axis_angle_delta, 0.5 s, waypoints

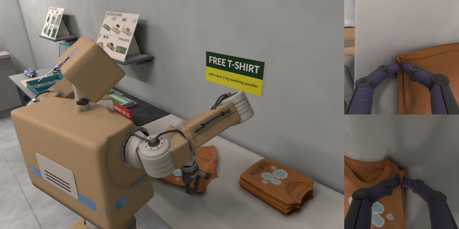R 295 -235 823, 27 0 -96, -96 0 -27, 0, tips 0 -9 144, 0 6 143. L 297 197 824, 27 0 -96, 96 0 27, 0, tips 0 7 144, 0 -9 144. Base. Camera -428 -670 1579, 72 53 -44, 57 -82 -5

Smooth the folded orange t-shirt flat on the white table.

right position: 0.0 0.0 0.0; gripper: 0.1; thumb: 0.0 2.0 -1.1; index: 0.0 -2.7 -1.7
left position: 0.0 0.0 0.0; rotation: -0.68 -0.73 0.02 0.6; thumb: 0.0 -1.9 -1.1; index: 0.0 2.9 -1.7
base: 0.0 0.0 0.1
